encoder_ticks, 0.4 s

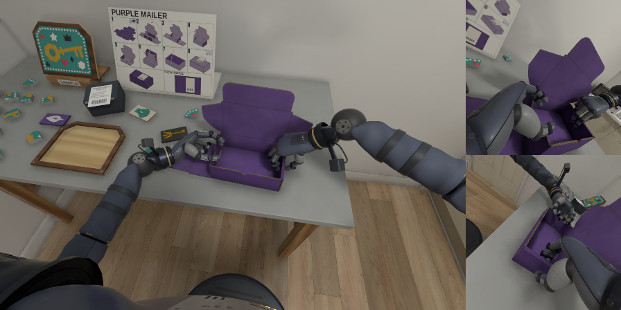R joints 61 38 -77 93 94 -55 -44, 498 -68 50, 0 3 -100, 3 100 3, 16, tips 15 31 123, 23 61 124, 6 62 123, -10 43 54, -22 42 51. L joints 0 24 -5 94 104 -47 -2, 505 134 77, 0 -98 -19, -100 1 -8, 41, tips 15 -18 124, 24 -75 125, 7 -74 125, -10 -40 66, -21 -39 60. Torso joints 699. Base. Camera 121 14 601, 57 11 -81, 19 -98 0
2743,2484,1171,3108,3112,1420,1542,16,15,31,123,23,61,124,6,62,123,-10,43,54,-22,42,51,2052,2322,1986,3123,3227,1518,2029,41,15,-18,124,24,-75,125,7,-74,125,-10,-40,66,-21,-39,60,699,0,0,2048

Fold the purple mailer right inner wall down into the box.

2797,2499,1181,3142,3140,1381,1583,23,15,28,124,24,66,125,6,66,125,-10,41,62,-22,40,55,2054,2322,1985,3120,3226,1518,2031,41,15,-19,124,24,-75,125,6,-75,126,-10,-40,67,-21,-39,60,699,0,0,2048
